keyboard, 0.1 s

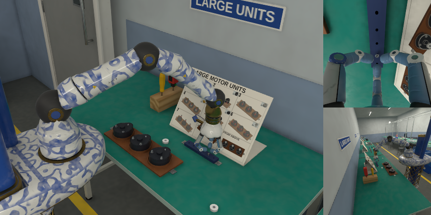R 204 834 1044, -1 100 1, 98 1 22, 16, tips 0 -16 132, 14 8 132, -14 8 132. Base. Camera 871, 0 51 86, 100 -1 0

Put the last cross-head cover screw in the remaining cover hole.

> d1 f7
